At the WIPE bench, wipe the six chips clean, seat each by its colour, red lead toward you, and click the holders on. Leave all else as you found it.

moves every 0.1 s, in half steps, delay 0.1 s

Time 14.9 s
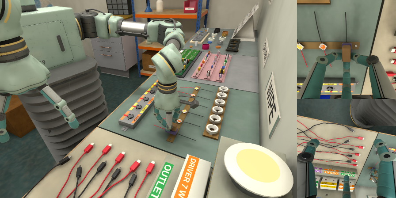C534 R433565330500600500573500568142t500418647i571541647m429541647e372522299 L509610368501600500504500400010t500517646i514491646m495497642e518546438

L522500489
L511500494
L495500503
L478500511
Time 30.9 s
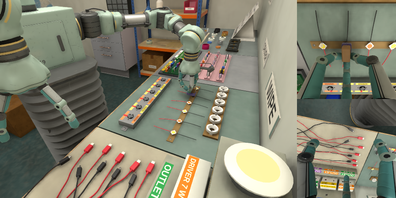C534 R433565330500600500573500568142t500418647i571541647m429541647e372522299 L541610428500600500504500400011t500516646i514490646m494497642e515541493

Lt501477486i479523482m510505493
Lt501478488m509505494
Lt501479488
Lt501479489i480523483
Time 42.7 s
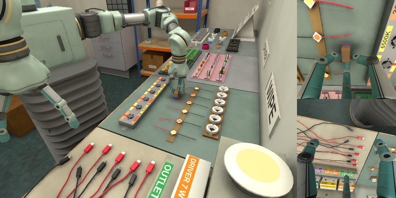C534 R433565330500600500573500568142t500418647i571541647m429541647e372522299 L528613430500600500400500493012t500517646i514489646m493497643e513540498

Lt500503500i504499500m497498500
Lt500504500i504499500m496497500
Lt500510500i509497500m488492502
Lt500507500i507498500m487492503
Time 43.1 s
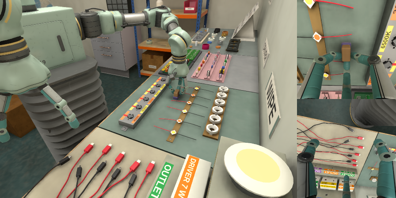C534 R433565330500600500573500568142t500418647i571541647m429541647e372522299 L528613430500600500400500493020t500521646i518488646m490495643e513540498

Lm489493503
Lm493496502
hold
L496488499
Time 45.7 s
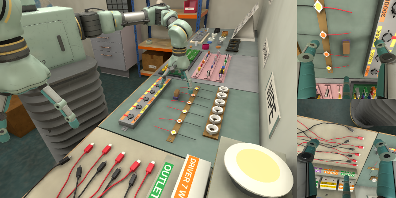C534 R433565330500600500573500568142t500418647i571541647m429541647e372522299 L528605430500600500400500493142t500583647i571460647m429459647e513537499

L494496489500484500500i490505500m510506500
L494496481500478500500t500490500i491505500m509506500
L492496473500476500500t500494500i491505500m509505500
L490498463500474500500t500495500i491506500m510506500
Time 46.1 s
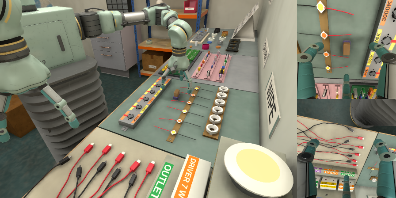C534 R433565330500600500573500568142t500418647i571541647m429541647e372522299 L528605428500600500401500485121t500568647i559465647m440466647e514538496

L488498454500474500500t500495500i491505500m510505500
L485498442500474500500t500494500i491505500m509505500
L483496432500474500500t500493500i491505500m510505500
L482496426500474500500t500492500i491506500m510506500
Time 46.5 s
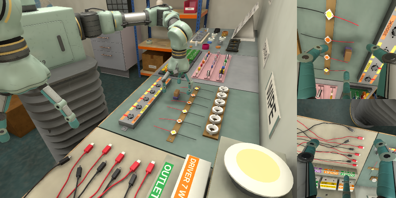C534 R433565330500600500573500568142t500418647i571541647m429541647e372522299 L526605421500600500404500472099t500561647i549472647m452472647e517538489

L481496422500474500500t500492500i490506499m510506498
L481496422500474498500t500492500i490506496m510506494
L481496420500474498500t500492500i490506491m510506490
L481496420500474498500t500492500i489506487m511506488
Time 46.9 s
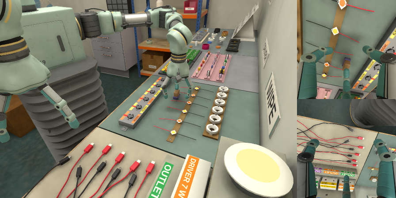C534 R433565330500600500573500568142t500418647i571541647m429541647e372522299 L524605411500600500408500460078t500553647i539478646m463478645e519539481

L481498420500474500500t500489494i490506489m510506491
L481498420500474500500t500488491i490505494m509505495
L481498420500474500500t500488488i492505498m507504498
L481496420498472500500t500488490i495503499m505503499
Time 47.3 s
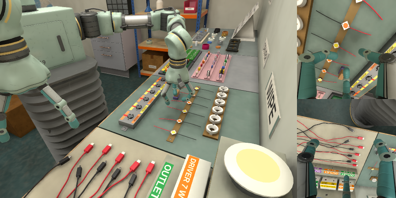C534 R433565330500600500573500568142t500418647i571541647m429541647e372522299 L521605397500600501416500446046t500538640i525486633m476486633e521540465

L481496420498472500500t500491494i497502500
L481496420500474500500t500493498
L481498420500474498500t500495500
L481498420500474498500t500498501
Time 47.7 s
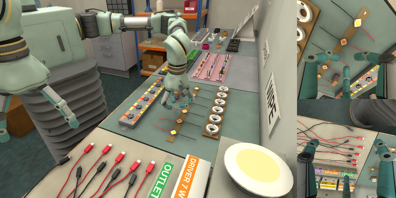C534 R433565330500600500573500568142t500418647i571541647m429541647e372522299 L519604384500600500424500435033t500527633i521488633m480488632e521541453

L479498425500474498500t500502500i493504496m507504496
L481496431500474500500t500498499i499500499m500501500
L484496438500474500500t500497499m499500501
L487496448498474500500i503498502
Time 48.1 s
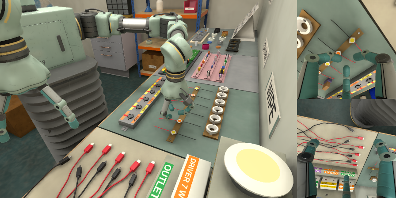C534 R433565330500600500573500568142t500418647i571541647m429541647e372522299 L516604373500600501434500425028t500526633i517490631m483490631e519542442

L489498457498474500500
L491498469500474500500
L493498477500474498500
hold
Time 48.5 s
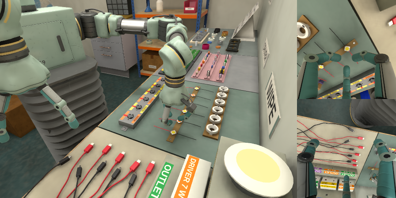C534 R433565330500600500573500568142t500418647i571541647m429541647e372522299 L515605366500600500444500417030t500523632i520488633m480489633e518543437

hold
L498506498500496500500
L498516500
L498530502
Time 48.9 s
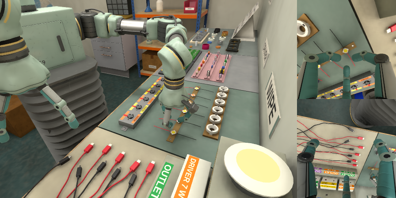C534 R433565330500600500573500568142t500418647i571541647m429541647e372522299 L514605364500600500451500413030t500523632i520488633m480489633e517543435

L498542502
L498550502
L498552500
L498546500
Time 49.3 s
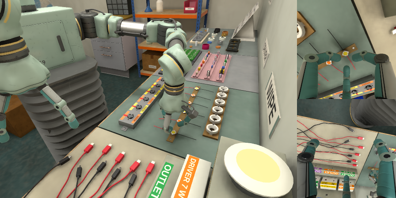C534 R433565330500600500573500568142t500418647i571541647m429541647e372522299 L514612364500600500451500413030t500523632i520488633m480489633e517548435

L498538500
hold
L498512502
L498502502
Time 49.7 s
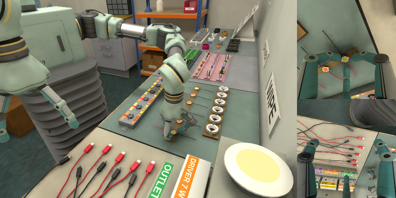C534 R433565330500600500573500568142t500418647i571541647m429541647e372522299 L514617364500600500451500413030t500523632i520488633m480489633e516550434

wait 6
L498498502
hold
hold
L498496502t500495500i496503500m505502500
L500496502
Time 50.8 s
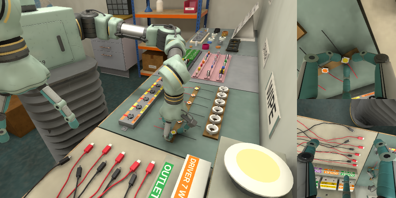C534 R433565330500600500573500568142t500418647i571541647m429541647e372522299 L514618365500600500451500413029t500523632i520488633m480489633e516551435

Lt500495500i495503500m505502500
Lt500496500i495503500m504503500
Lt500497500m503502500
Lt500501500i498501499m502501499
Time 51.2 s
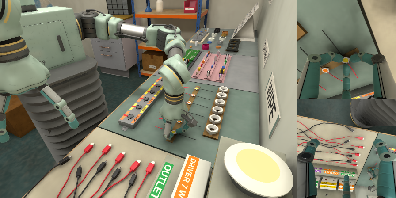C534 R433565330500600500573500568142t500418647i571541647m429541647e372522299 L515618365500600500451500413017t500517633i514492633m486492633e516551435

Lt500500499i498501498m502501498
hold
Lt500498499i498501499m502502499
hold
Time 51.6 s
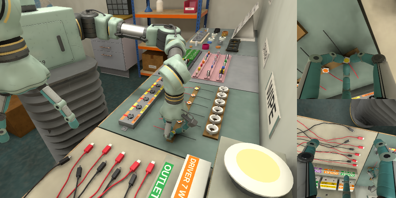C534 R433565330500600500573500568142t500418647i571541647m429541647e372522299 L515618365500600500451500413017t500518632i514492632m486492632e516551435

hold
hold
L498484502
L497470503
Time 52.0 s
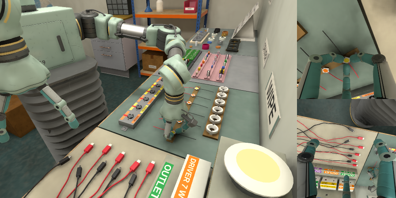C534 R433565330500600500573500568142t500418647i571541647m429541647e372522299 L515618365500600500451500413017t500518633i513492633m486492633e516551435

L488458513502498498500
L476458524503498497500
L457468548507498496500
L437480569507498496500
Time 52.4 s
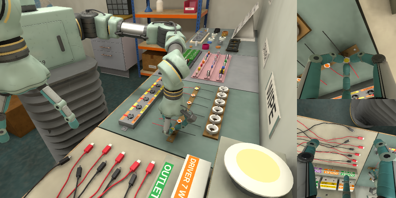C534 R433565329500600500573500568142t500418647i571541647m429541647e372522299 L513613367501600501452502413017t500518633i513492633m486492633e517547437

L420490591509498496500
L407496606509498496500
L400498614509498496500
L400498614509498496500
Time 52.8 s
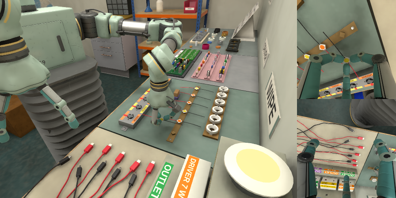C534 R433565330500600500573500568142t500418647i571541647m429541647e372522299 L503611378503600505452506412017t500518633i513492633m486492633e519546443

L403498609509498496500
L413498599509498496500
L429498579
L449498558506498499500
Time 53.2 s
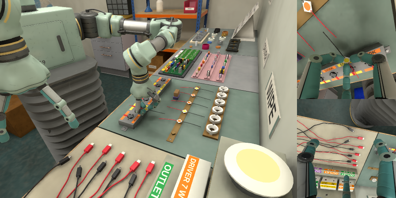C534 R433565330500600500573500568142t500418647i571541647m429541647e372522299 L487611397506599510454512412017t500518633i513492633m486492633e520547450

L469498535
hold
hold
hold
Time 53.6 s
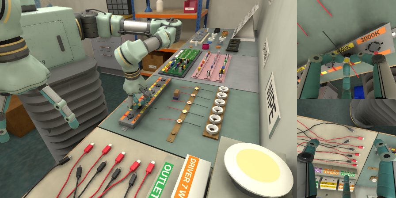C534 R433565330500600500573500568142t500418647i571541647m429541647e372522299 L482611402506599512454513412017t500518633i513492633m486492633e520547451

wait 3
L498500500500502500500
L498504500500502502500
L498506500
L500506500498502502500
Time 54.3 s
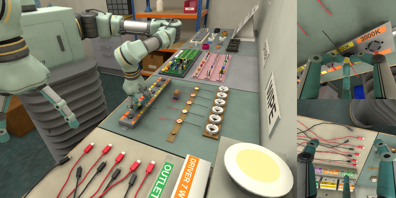C534 R433565330500600500573500568142t500418647i571541647m429541647e372522299 L482612402506599512454513412017t500518633i513492633m486492633e520548451

L500504500
hold
L498500498500502500500
L495498497
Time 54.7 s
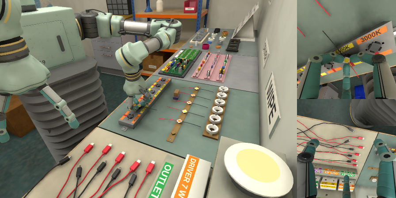C534 R433565330500600500573500568142t500418647i571541647m429541647e372522299 L482613402505599512453513413017t500518633i513492633m486492633e520548452

L495498495
L495498495
hold
hold
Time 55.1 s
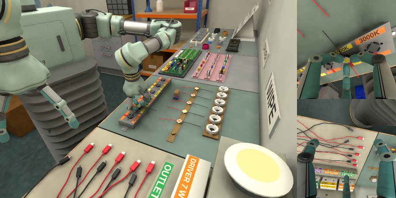C534 R433565330500600500573500568142t500418647i571541647m429541647e372522299 L482613401505599512452513413017t500518633i513492633m486492633e520548451

hold
Lt500499499i500501499m501501499
Lt500501500i500501500m501500500
L496496499t500502500i501499500m499499500
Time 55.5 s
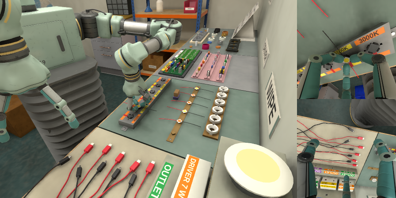C534 R433565330500600500573500568142t500418647i571541647m429541647e372522299 L482613401505599512452513413017t500518632i514492633m486492633e520548450

Lt500503500i503498500m497498500
Lt500504500i504497500m495498500
Li504497500m495498500
Li503498500
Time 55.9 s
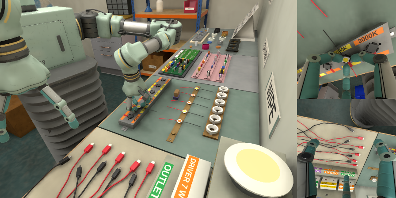C534 R433565330500600500573500568142t500418647i571541647m429541647e372522299 L481613401505599512452513413025t500521633i517490633m483490633e520548450

hold
Li501500500
hold
L498498500
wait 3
L504486499500498500500t500501500i501500500m499499500
L513472493498498500500
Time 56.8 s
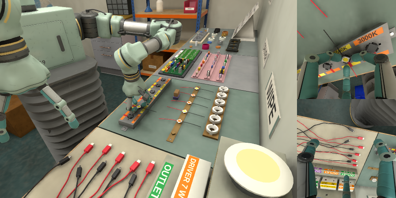C534 R433565330500600500573500568142t500418647i571541647m429541647e372522299 L481613401505599512452513413028t500522632i519489633m481489633e520548450

L539462481496496501500
L566462467494494501500
L598470452492492502500
L618482441491490504500
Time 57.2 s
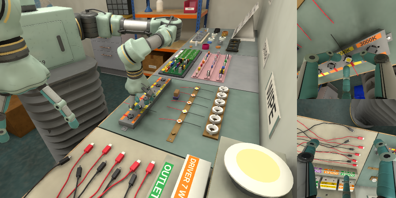C534 R433565330500600500573500568142t500418647i571541647m429541647e372522299 L486609399504599510454511412030t500523632i520489633m480488633e520545452

L633490434491490504500
L637496433490490502500
L628500437490492502500
L613508445490492500500
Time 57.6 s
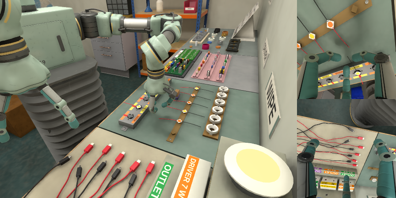C534 R433565330500600500573500568142t500418647i571541647m429541647e372522299 L508607387501600506459506409030t500523632i520489633m480488633e521543452

L587528458490492500500e495530479
L559550471492492500500
L532558485494494501500
L515554495
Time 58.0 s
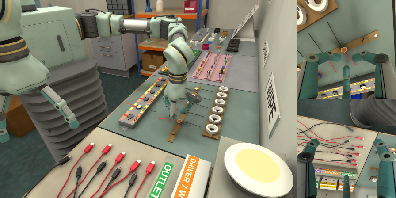C534 R433565330500600500573500568142t500418647i571541647m429541647e372522299 L520610381500600502462502407030t500523632i520489633m480488633e520545450

L504536499
hold
hold
hold
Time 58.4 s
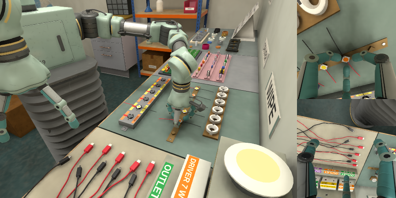C534 R433565330500600500573500568142t500418647i571541647m429541647e372522299 L522618380500600500464500407030t500523632i520489633m480488633e520550450

L498498500
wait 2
Lt500495500i495502500m505503500
L498498500
Lt500495500i495502500
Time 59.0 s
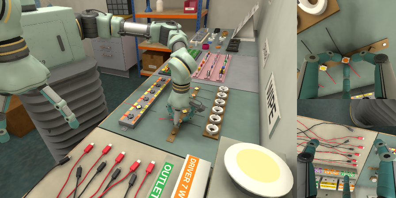C534 R433565330500600500573500568142t500418647i571541647m429541647e372522299 L522618380500600500464500407023t500520632i517490633m483490633e520550450

Lt500496500i496503499m505503499
Lt500497500
Lt500501500i499501499m501501499
Lt500500499i498501499m502501499
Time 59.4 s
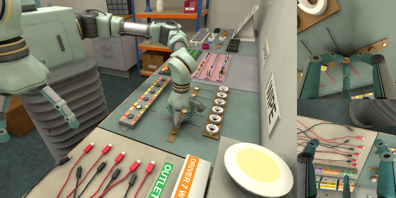C534 R433565330500600500573500568142t500418647i571541647m429541647e372522299 L522618380500600500464500407017t500517633i514492633m486492633e520550450

hold
Li498501499m502501499
hold
hold
L498484500
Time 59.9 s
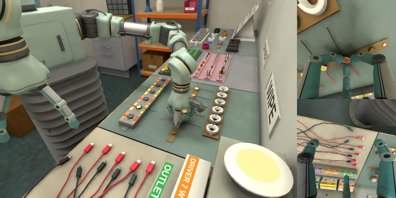C534 R433565330500600500573500568142t500418647i571541647m429541647e372522299 L522618380500600500464500407017t500518632i514492632m486492632e520550450

L496470501
L484458503502502498500
L468458505503504497500
L439468509507506496500
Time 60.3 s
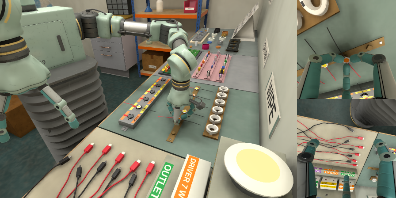C534 R433565330500600500573500568142t500418647i571541647m429541647e372522299 L521614380500600501463501407017t500518632i514492632m486492632e520548450

L411480513509506496500
L381490518509506496500
L363494522509506496500
L351496522509508496500
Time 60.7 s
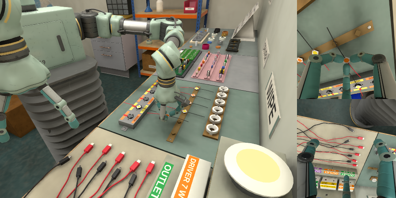C534 R433565330500600500573500568142t500418647i571541647m429541647e372522299 L505611382503600505460506409017t500518632i514492632m486492632e520546447

L350498525509508496500
L358498523509508496500
L372498522509506496500
L397498516
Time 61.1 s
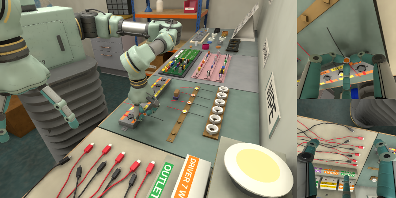C534 R433565330500600500573500568142t500418647i571541647m429541647e372522299 L484611386506599510456511411017t500518632i514492632m486492632e518548439

L425498512506504499500
L455498508
hold
L491496504
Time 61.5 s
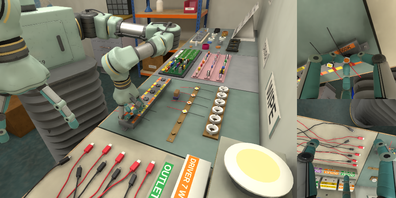C534 R433565329500600500573500568142t500418647i571541647m429541647e372522299 L474611387507599512455514412017t500518632i514492632m486492632e516549433

hold
hold
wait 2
L498502500
L498506500
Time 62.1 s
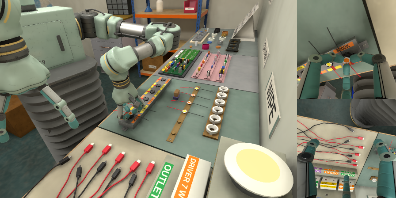C534 R433565329500600500573500568142t500418647i571541647m429541647e372522299 L474611387507599512455514412017t500518632i514492632m486492632e516549433

L498508502
L500508502
hold
hold
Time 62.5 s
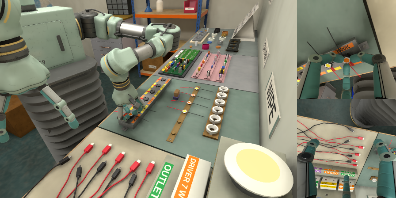C534 R433565329500600500573500568142t500418647i571541647m429541647e372522299 L474613387506599512455514412017t500518632i514492632m486492632e516550433

L498500498
L495498497
L495498495
hold
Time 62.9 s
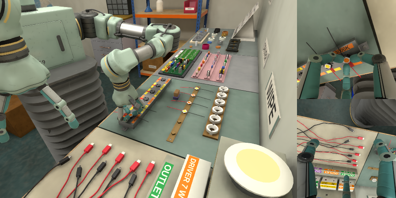C534 R433565329500600500573500568142t500418647i571541647m429541647e372522299 L474613387506599512455514412017t500518632i514492632m486492632e516550432

L495498497
hold
Li498502499m502502499
Li498502499m502502499
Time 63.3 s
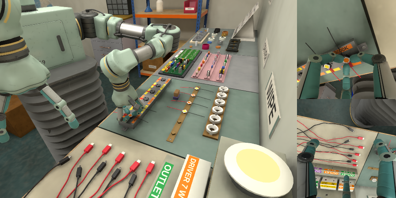C534 R433565330500600500573500568142t500418647i571541647m429541647e372522299 L474613386506599512455514412017t500517632i514492632m487492632e515550432

hold
hold
Li498501499m501501499
Li499500500m500501500
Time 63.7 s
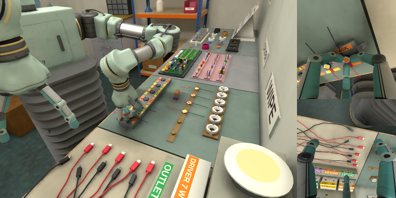C534 R433565330500600500573500568142t500418647i571541647m429541647e372522299 L474613386506599512455514412017t500518632i514492633m487492632e515550432

Lt500501500i501500500m499500500
Lt500503500i502499500m498499500
Lt500504500i503498500m497498500
Li504498500m496497500
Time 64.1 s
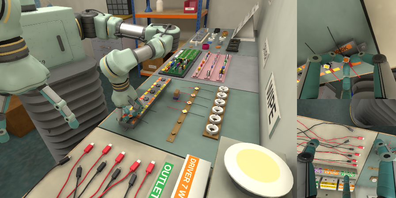C534 R433565329500600500573500568142t500418647i571541647m429541647e372522299 L473613386506599512455514412019t500519632i515491633m486492632e515550431

Lt500502500m496497500
Lm497498500
hold
Lm499500500
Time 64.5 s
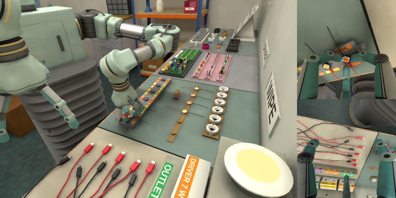C534 R433565329500600500573500568142t500418647i571541647m429541647e372522299 L473613386506599512455514412027t500522632i519489633m481489633e515550431

hold
L498498500
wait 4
L502486502t500501500i501499499m499500500
L511476504
L536470506498502500500
L562472511497502503500
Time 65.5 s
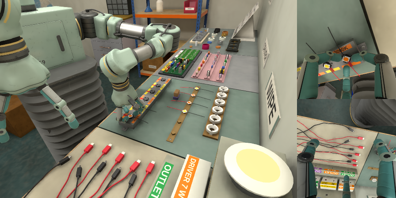C534 R433565329500600500573500568142t500418647i571541647m429541647e372522299 L474612386507599512455514412028t500523632i519489632m481489633e516549432

L594480516493502504500
L617488521493502504500
L634494524493504504500e520490600
L640496525493504504500
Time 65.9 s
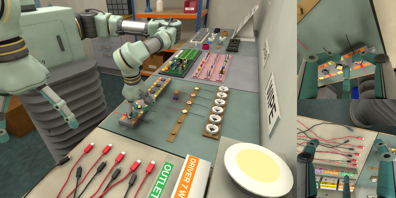C534 R433565329500600500573500568142t500418647i571541647m429541647e372522299 L488609388505599509454510412029t500523632i520488632m481489633e520545446

L643496526493504504500
L643496526492504502500
L639496525492502502500
L630500525492502502500
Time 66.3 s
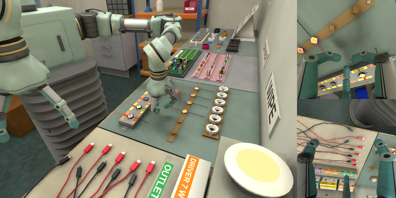C534 R433565330500600500573500568142t500418647i571541647m429541647e372522299 L510609391502600505452506413029t500523632i520488632m481489633e521543458

L611514521492502502500
L586526518492504502500
L556538512494504501500
L530540508494502501500
